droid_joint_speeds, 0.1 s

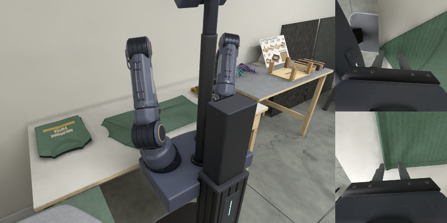R joints 23 32 -12 107 -19 33 -108, 383 -417 853, -1 0 -100, 100 1 -1, 39. L joints -45 43 -17 139 -30 11 151, 253 82 854, 0 0 -100, 100 1 0, 41. Torso joints 545. Base. Camera -560 478 1589, 74 -44 -50, -52 -85 -3

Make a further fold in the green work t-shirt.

[0.02, 0.06, 0.00, 0.00, -0.01, -0.07, 0.00, 0.65, -0.02, 0.13, -0.05, -0.01, 0.00, -0.12, 0.01, 0.63, 0.000, 0.000, 0.000, 0.00]
